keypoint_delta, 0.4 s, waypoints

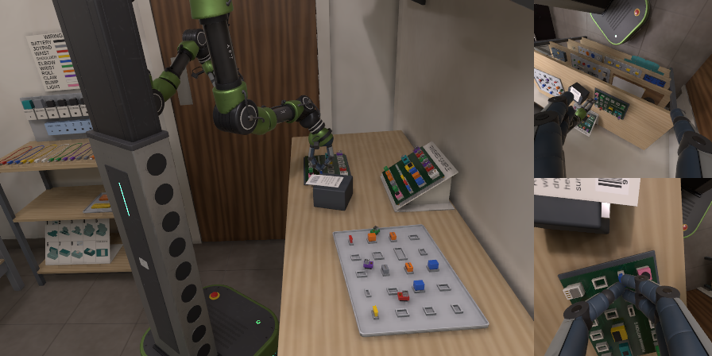R 143 614 1304, -4 100 0, -97 -4 23, 0, tips 0 -6 145, 12 6 146, -12 5 146. L -221 361 1570, 36 88 -31, -6 36 93, 126, tips 0 75 145, 12 -74 147, -12 -74 147. Base. Camera 679, -4 44 90, 99 10 0

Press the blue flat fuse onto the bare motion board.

R496511500514499501504501496t500525485i500481490m500481490 L501500500499500500499500500 B499500500
